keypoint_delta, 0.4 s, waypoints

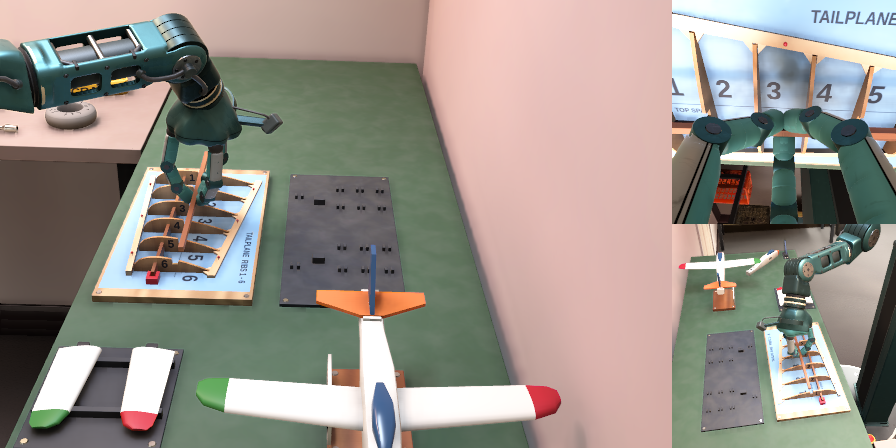R -171 542 1048, -10 99 4, -47 -1 -88, 3, tips 0 -8 151, 6 4 152, -12 7 153. Base. Camera 598, 2 49 87, 100 -4 0

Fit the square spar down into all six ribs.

R491510500496499496500499504t500511494i484491489m521488487 B500500500
